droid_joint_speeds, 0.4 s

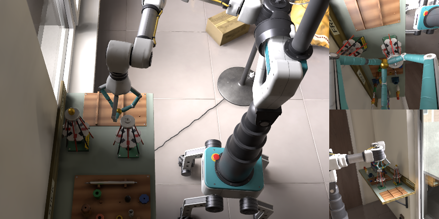R joints 96 19 -91 103 93 -79 -60, 547 99 227, 2 18 -98, -81 57 8, 18, tips 0 -14 166, 14 9 167, -13 8 167. Torso joints 363. Base. Camera 421 857 1493, -3 -53 -84, -100 -5 6

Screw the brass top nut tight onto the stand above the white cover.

[0.01, -0.07, -0.01, 0.11, -0.02, -0.04, 0.16, 0.98, 0.000, -0.008, 0.006, 0.005, 0.004, 0.003, -0.004, 0.002, 0.001, 0.000, 0.000, 0.000, 0.000]
